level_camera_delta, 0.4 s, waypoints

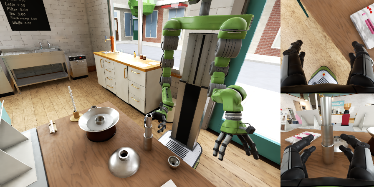R 77 508 576, -52 3 -85, -85 1 52, 70, tips 18 -43 147, 18 43 147, -18 43 147, -18 -43 147. L 408 474 363, 2 87 -50, -100 0 -4, 126, tips 18 74 147, 18 -74 147, -18 -74 147, -18 74 147. Base. Camera 642, 0 46 89, 100 -1 0

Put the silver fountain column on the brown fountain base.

R501496498498499503501t500500500i500500500m500500500r500500500 L500500500t500500500r500500500 B500500500
